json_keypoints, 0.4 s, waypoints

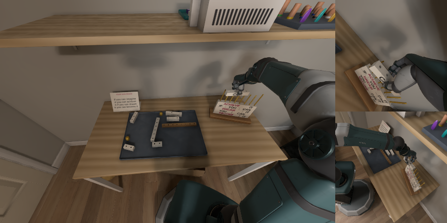R 636 67 1036, 14 -23 -96, 90 43 3, 20, tips 15 29 124, 23 64 125, 7 64 125. Base. Head 26 49. Camera 10 207 1437, 60 28 -75, 43 -90 0
{"arm": {"points": [618.8, 94.6, 1151.5, 617.8, 58.8, 1035.3, 653.8, 75.9, 1036.5], "thumb": [14.6, 29.4, 124.4], "index": [23.4, 64.2, 125.4], "middle": [6.5, 64.1, 125.3]}, "base": [0.0, 0.0, 0.000], "head": [0.445, 0.848]}

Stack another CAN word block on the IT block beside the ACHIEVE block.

{"arm": {"points": [698.5, -0.8, 1166.3, 699.7, -33.2, 1050.1, 723.5, -26.6, 1051.2], "thumb": [15.1, 38.6, 122.3], "index": [22.9, 60.0, 124.4], "middle": [6.0, 60.0, 123.5]}, "base": [0.1, 0.0, 0.000]}
